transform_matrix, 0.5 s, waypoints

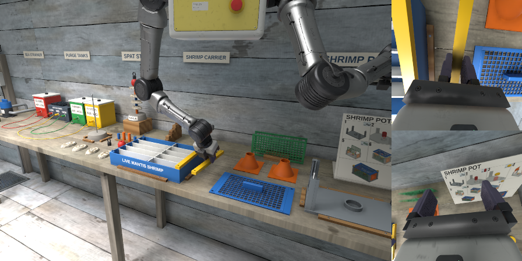R 132 -595 408, 76 -22 -61, -28 -96 -1, 94. L 74 26 82, 46 -18 -87, -35 -94 0, 21. Base. Camera -882 -106 532, 93 19 -32, 20 -98 0
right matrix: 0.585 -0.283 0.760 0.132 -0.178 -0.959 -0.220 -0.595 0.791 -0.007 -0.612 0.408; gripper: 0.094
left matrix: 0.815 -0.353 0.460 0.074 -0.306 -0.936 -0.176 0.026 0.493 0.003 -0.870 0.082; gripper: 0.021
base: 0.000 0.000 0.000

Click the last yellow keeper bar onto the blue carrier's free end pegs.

right matrix: 0.585 -0.283 0.760 0.133 -0.178 -0.959 -0.220 -0.595 0.791 -0.007 -0.612 0.408
left matrix: 0.821 -0.326 0.469 0.106 -0.283 -0.946 -0.160 0.142 0.496 -0.001 -0.868 0.116; gripper: 0.000
